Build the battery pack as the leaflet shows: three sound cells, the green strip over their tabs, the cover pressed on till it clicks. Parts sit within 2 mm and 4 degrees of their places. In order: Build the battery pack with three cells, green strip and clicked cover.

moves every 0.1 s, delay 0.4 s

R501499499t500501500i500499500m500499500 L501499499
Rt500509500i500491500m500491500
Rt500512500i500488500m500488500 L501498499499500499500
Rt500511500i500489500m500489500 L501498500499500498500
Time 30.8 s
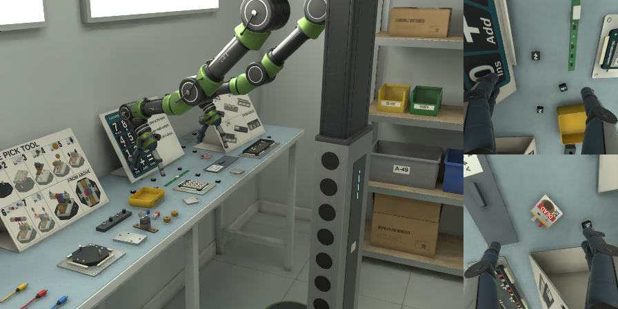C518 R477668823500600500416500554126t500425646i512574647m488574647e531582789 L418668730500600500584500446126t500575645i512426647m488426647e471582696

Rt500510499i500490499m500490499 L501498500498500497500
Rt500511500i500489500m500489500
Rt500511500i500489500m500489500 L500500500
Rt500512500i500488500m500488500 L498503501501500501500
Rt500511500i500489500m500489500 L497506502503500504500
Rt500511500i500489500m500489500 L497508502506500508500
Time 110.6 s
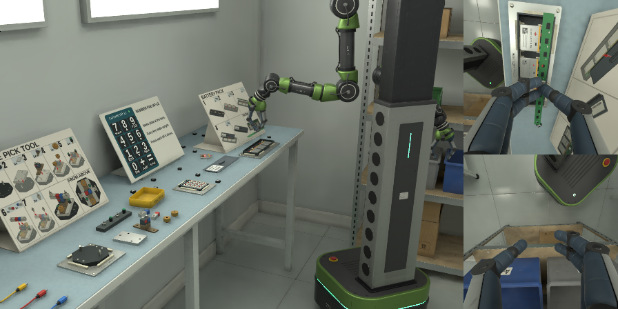C518 R767701876500600500407500537043t500470645i512529647m488529647e681597859 L529658851499600499409500542000t500507644i512493646m488493646e630608834

hold
hold
hold
hold
L500502498
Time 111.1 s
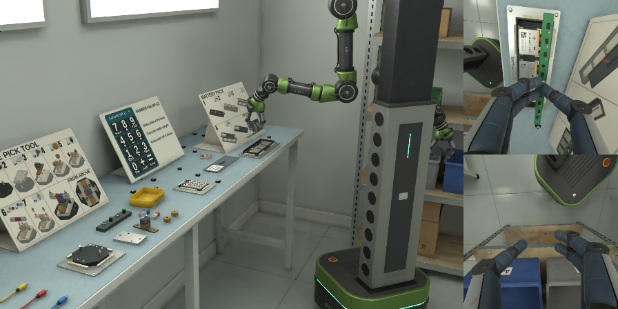C518 R765700875501600500407501537043t500470645i512529647m488529647e681597858 L528658850500600500409500542000t500507644i512493646m488493646e630608833

L501505498
L501511498
L500515498
L499519498
L499521498
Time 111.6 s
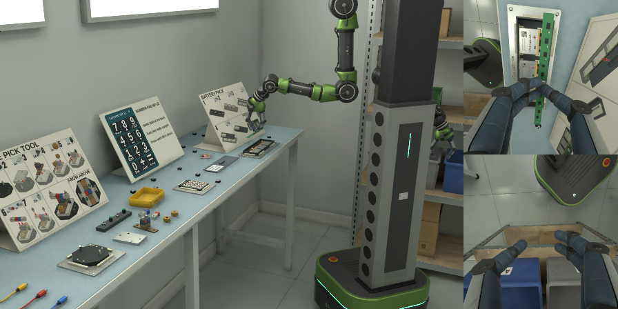C518 R766700875501600500407501537043t500470645i512529647m488529647e681597858 L528658850500600500409500542000t500507644i512493646m488493646e630608833

L499521499
L500519500
L500514500500500500500
L501509501
L500505500
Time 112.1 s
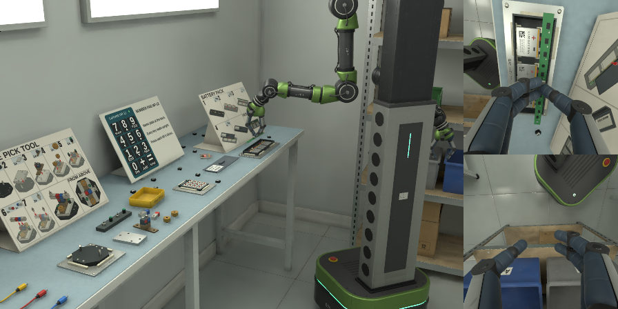C518 R766700875501600500407500537043t500470645i512529647m488529647e681597858 L528664849500600500409500542000t500507644i512493646m488493646e630608833

L501502500
hold
hold
hold
hold
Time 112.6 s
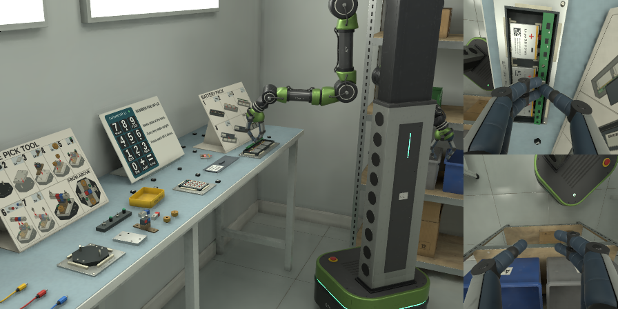C518 R766700875501600500407501537043t500470645i512529647m488529647e681597858 L528671849500600500409500542000t500507644i512493646m488493646e629608833

hold
L501500501501500500500
L501501501502500499500
L502504501
L501507500
L501508500
L501507500
L501504500
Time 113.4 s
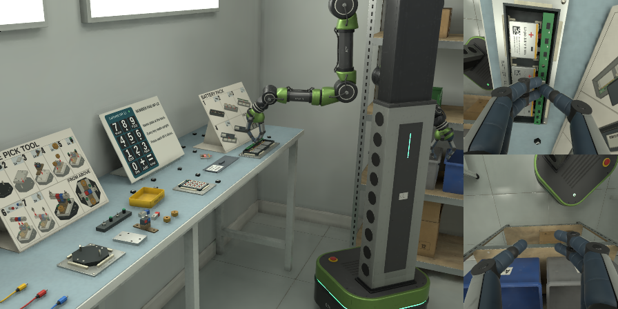C518 R766700875501600500407501537043t500470645i512529647m488529647e681597858 L528672849501600501409500542000t500507644i512493646m488493646e629608833

L501503500
L501503500
L501503500
hold
hold
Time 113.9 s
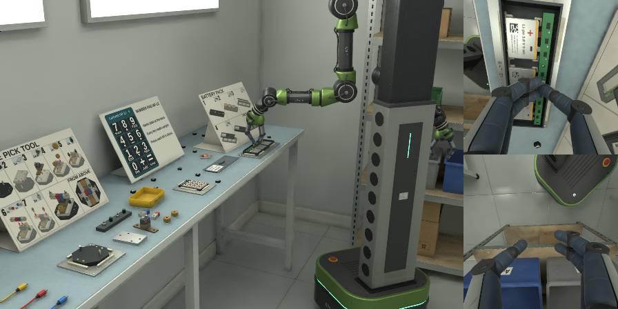C518 R766700875501600500407501537043t500470645i512529647m488529647e681597858 L528675850501600502409500542000t500507644i512493646m488493646e629608834

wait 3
L501501500
hold
hold
Lm500506497
Lt500496498i500503498m500503498
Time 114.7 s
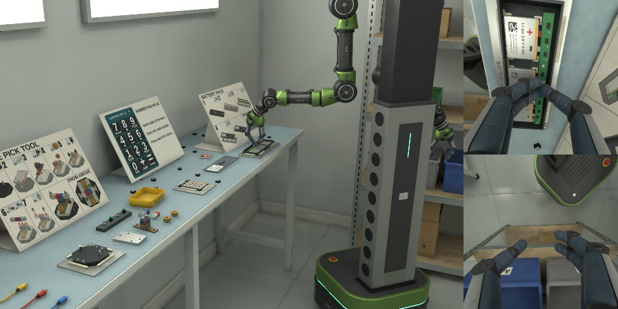C518 R766700875501600500407501537043t500470645i512529647m488529647e681597858 L528676850501600502409500542000t500507644i512493646m488493646e629608834

Lt500503500i500497500m500497500
Lt500508502i500493501m500493501
Lt500509502i500492501m500492501
Lt500509502i500493501
Lt500509501i500497500
L500500500t500509502m500499500
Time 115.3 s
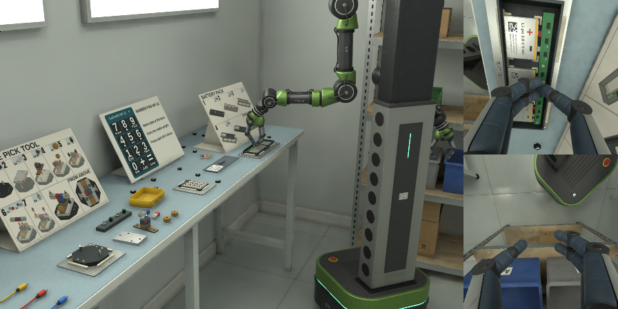C518 R766700875501600500407500537043t500470645i512529647m488529647e681597858 L528676850501600502409500542000t500507644i512493645m488493646e628608834

Lt500509502
L500500500
L500499499t500509503
L501499499
L501498499
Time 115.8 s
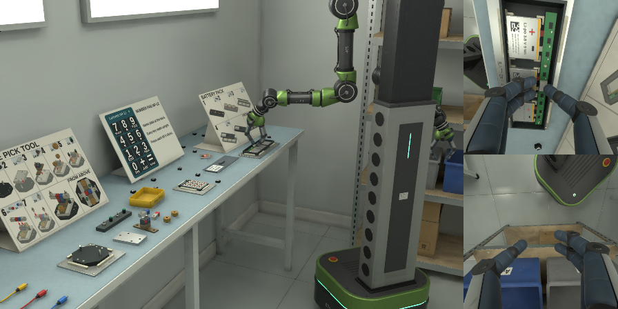C518 R766700875501600500407500537043t500470645i512529647m488529647e681597858 L528676850501600502409500542010t500513644i512485646m488485647e629608834

hold
hold
Lt500506502
Lt500505502
hold
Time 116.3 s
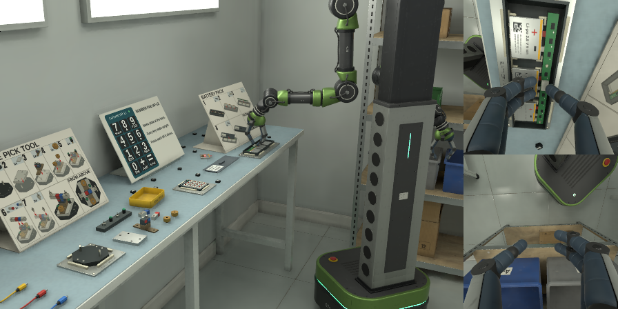C518 R766700875501600500407500537043t500470645i512529647m488529647e681597858 L529675849501600502409500542014t500516645i512485646m488485647e630608833

hold
L499497500t500507501i500498500m500498500
L498494500
L497488499
L496484497t500504501
L493480492t500496499
L489479485t500495499
L483480477499500500500t500495499
L477483469
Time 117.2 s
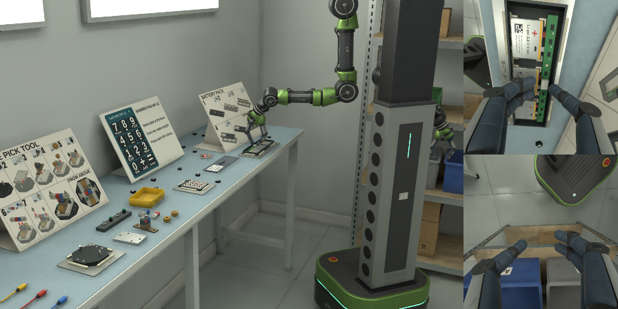C518 R766700875501600500407500537043t500470645i512529647m488529647e681597858 L529674849501600502409500542022t500523647i512484646m488484647e630608834

L471488460498499500500
L466493453
L463497448
L462498446
L463499446
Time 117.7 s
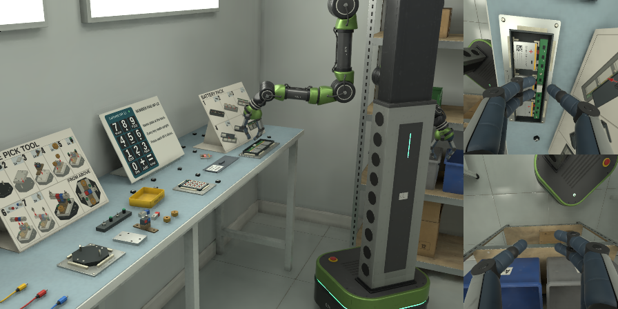C518 R766700875501600500407500537043t500470645i512529647m488529647e681597858 L523666842501600501409500542018t500518646i512483646m488483647e625609834

L463499446
L464500446499501501500
L465500447
L469501451
L473502457500500501500
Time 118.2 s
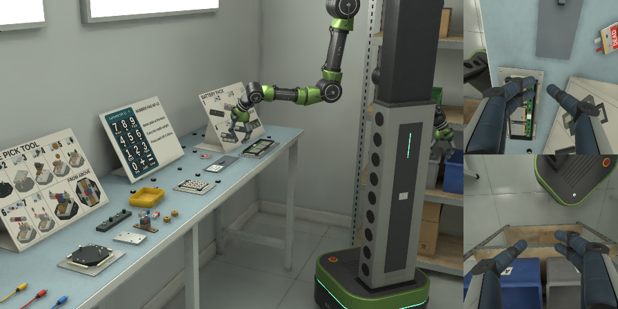C518 R765700875501600500407501537043t500470645i512529647m488529647e681597858 L508664821501600500409501541017t500518646i512483646m488483647e608608832

L479503466
L484503474
L490503483500500501500
L495503490
hold
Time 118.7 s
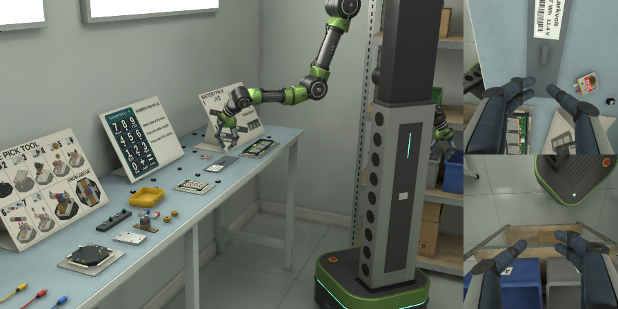C518 R765700875501600500407501537043t500470645i512529647m488529647e681597858 L493665800501600500409501542017t500518646i512483646m488483647e590603823

hold
hold
hold
hold
hold
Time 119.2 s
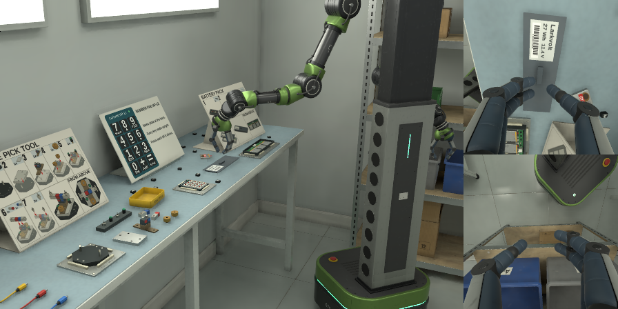C518 R765700875501600500407501537043t500470645i512529647m488529647e681597858 L489667792500600500409500542017t500518646i512483646m488483647e583600818

L501503500
L501507499
L501514499
L501519498
L502522499
L502520499
L502515499
L501509499
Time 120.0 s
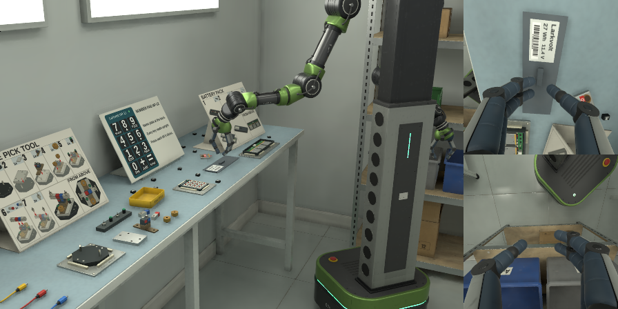C518 R766700875501600500407501537043t500470645i512529647m488529647e681597858 L489668792500600500409500542017t500518646i512483646m488483647e583600818

hold
hold
hold
Lt500495499i500504500m500504500
Lt500494499m500505500
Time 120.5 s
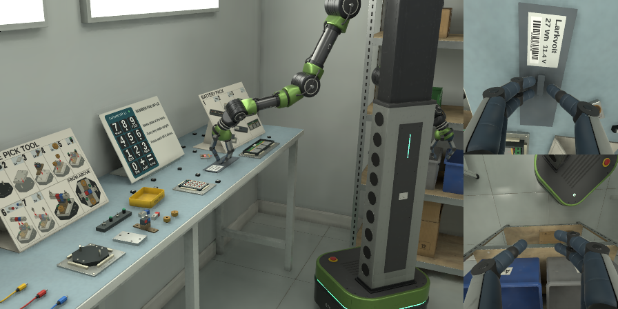C518 R765700875501600500407501537043t500470645i512529647m488529647e681597858 L489677791500600500409500542017t500518646i512483646m488483647e581599817

Lt500494500i500505500m500505500
Lt500495500i500505500m500505500
Lt500496500i500505500m500505500
Lt500499500i500505500m500501500
Lt500496499i500502499m500503499
Lt500495497i500503498m500504498
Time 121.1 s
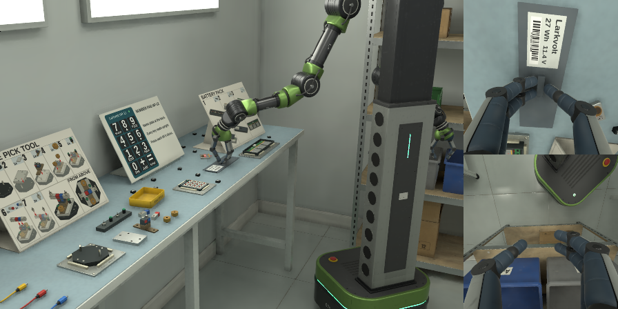C518 R766700875501600500407501537043t500470645i512529647m488529647e681597858 L489677791500600500409500542008t500513645i512487646m488487647e581599817

Li500502498
Lt500495498i500504498m500505498
Li500503499
Lt500497500
Lt500496499i500503500m500504499
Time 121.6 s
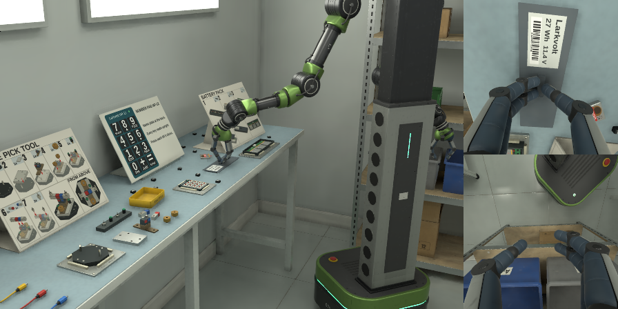C518 R766700875501600500407501537043t500470645i512529647m488529647e681597858 L489677791500600500409500542001t500509644i512490646m488490646e581599817

Lt500495498i500503499
Li500504499m500504499
L501500501t500494497m500505498
L501498501t500493497i500505498m500506498
L501494501t500492496
L501488500
L502480501
L503473503
L508470508
L515470515
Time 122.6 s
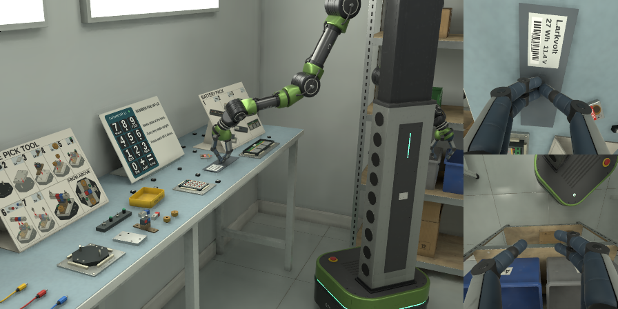C518 R765700875501600500407501537043t500470645i512529647m488529647e681597858 L489676792500600500409500542000t500506644i512493646m488493646e581599817

L524474524
L533481533
L541488541
L547493547
L552496550
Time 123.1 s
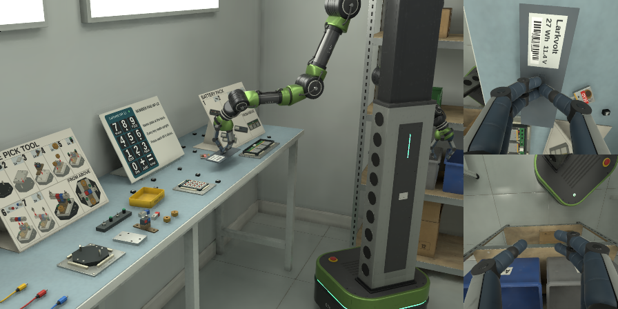C518 R766700875501600500407501537043t500470645i512529647m488529647e681597858 L491665795500600500409500542000t500506644i512492646m488492646e586601820

L553498551500499499500
L554499551
L554499551
L555500548
L554501544500501500500
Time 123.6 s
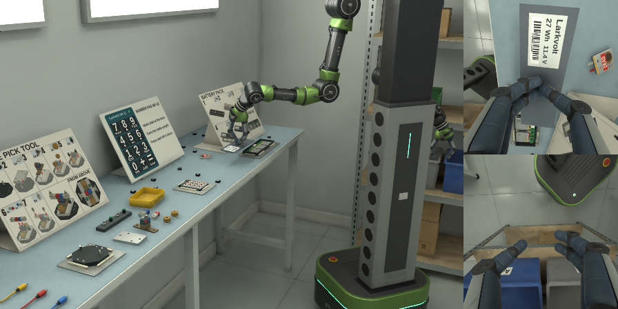C518 R766700875501600500407501537043t500470645i512529647m488529647e681597858 L509661813499600500409500542000t500506644i512492646m488492646e606608830

L550505538
L543509531
L534513523501501500500
L525514516
L516514509
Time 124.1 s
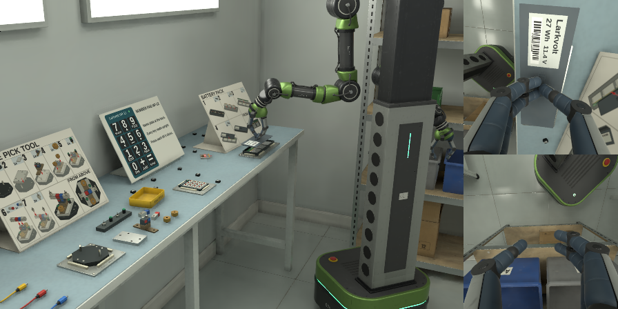C518 R766700875501600500407501537043t500470645i512529647m488529647e681597858 L532661834500600499409500542000t500506644i512492646m488492646e631608836

L508512505
L503509501
hold
hold
hold
